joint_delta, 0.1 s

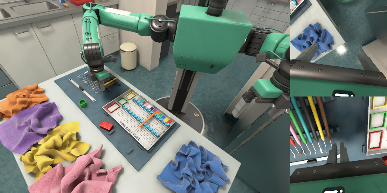R joints 59 97 -62 125 91 -84 59, 387 -488 61, 0 1 -100, 51 86 1, 8. L joints 109 35 -87 102 -72 100 -96, 540 127 251, 0 0 -100, -25 97 1, 110. Torso joints 559. Base. Camera 883 -165 598, -67 -12 -73, -22 97 5

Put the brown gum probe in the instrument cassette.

R486531482496499533468501 L500500500499499500499500
